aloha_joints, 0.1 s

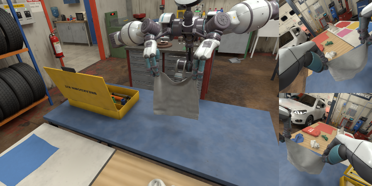R joints 111 34 -72 100 56 -73 68, 829 2 319, 11 27 -96, 99 4 12, 0, tips 21 51 154, 30 67 155, 6 62 154. L joints 146 49 -117 102 73 -52 59, 831 206 327, 14 -6 -99, -99 6 -14, 0, tips 19 -51 154, 31 -62 155, 6 -63 154. Torso joints 456. Base. Camera 1564 294 668, -76 -41 -51, -44 89 -7
[2.554, 0.854, -2.037, 1.787, 1.275, -0.909, 1.033, 0.00, 0.019, -0.051, 0.154, 0.031, -0.062, 0.155, 0.006, -0.063, 0.154, 1.940, 0.596, -1.249, 1.749, 0.977, -1.283, 1.180, 0.00, 0.021, 0.051, 0.154, 0.030, 0.067, 0.155, 0.006, 0.062, 0.154, 0.456, 0.000, 0.000, 0.000]

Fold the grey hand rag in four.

[2.552, 0.848, -2.035, 1.789, 1.252, -0.931, 1.078, 0.00, 0.023, -0.070, 0.147, 0.029, -0.049, 0.149, 0.007, -0.058, 0.152, 1.947, 0.593, -1.252, 1.745, 0.979, -1.290, 1.167, 0.00, 0.023, 0.073, 0.146, 0.029, 0.052, 0.149, 0.007, 0.055, 0.151, 0.456, 0.000, 0.000, 0.000]
